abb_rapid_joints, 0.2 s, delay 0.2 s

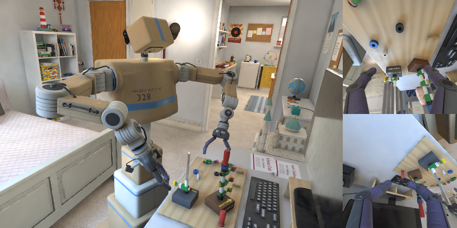R joints 90 55 -98 103 -48 1 -6, 470 -235 981, 33 45 -83, -81 59 0, 36, tips 0 -26 146, 0 26 147. L joints 86 57 -118 111 -30 -1 -29, 367 218 884, 17 -52 -84, 97 24 5, 108, tips 0 63 146, 0 -62 147. Torso joints 558. Base. Camera 939 -694 1464, -67 66 -33, 69 72 5
T_ROB_R: MoveAbsJ [89.7,54.8,-97.6,103.3,-47.9,0.9,-5.7], vmax, fine, tool0;
T_ROB_R: g_MoveTo 35.6;
T_ROB_R: Set_thumb [0.0,-26.4,145.8];
T_ROB_R: Set_index [0.0,25.9,146.7];
T_ROB_L: MoveAbsJ [85.8,56.6,-118.1,111.0,-29.7,-0.7,-29.4], vmax, fine, tool0;
T_ROB_L: g_MoveTo 108.4;
T_ROB_L: Set_thumb [0.0,63.0,146.2];
T_ROB_L: Set_index [0.0,-62.0,146.9];
Set_torso [558.0];
Set_base [0.0,0.0,0.0];

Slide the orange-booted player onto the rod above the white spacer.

T_ROB_R: MoveAbsJ [89.6,54.7,-97.6,103.2,-47.9,0.9,-5.7], vmax, fine, tool0;
T_ROB_R: Set_thumb [0.0,-26.0,145.9];
T_ROB_R: Set_index [0.0,26.6,146.7];
T_ROB_L: MoveAbsJ [86.0,62.3,-124.3,94.8,-28.3,19.5,-47.0], vmax, fine, tool0;
T_ROB_L: g_MoveTo 109.4;
T_ROB_L: Set_thumb [0.0,63.6,146.1];
T_ROB_L: Set_index [0.0,-62.3,146.9];
Set_base [0.1,0.3,0.0];
